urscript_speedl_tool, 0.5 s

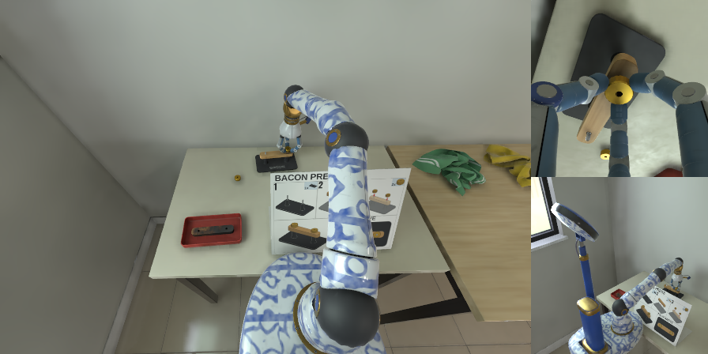R 100 646 669, -1 100 1, 6 1 -100, 23, tips 0 -20 146, 17 9 146, -16 9 146. Base. Head -1 52. Camera 1595, 0 79 62, 100 0 0

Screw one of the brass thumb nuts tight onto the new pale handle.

speedl(in_tool([0.000, 0.000, 0.009, -0.01, 0.00, 0.10]), a=5)
rq_move(241)
set_thumb([0.000, 0.002, 0.000])
set_index([-0.003, -0.003, -0.001])
set_middle([0.004, -0.002, -0.002])
set_base([0.000, 0.000, 0.000])
set_head([0.00, 0.00])
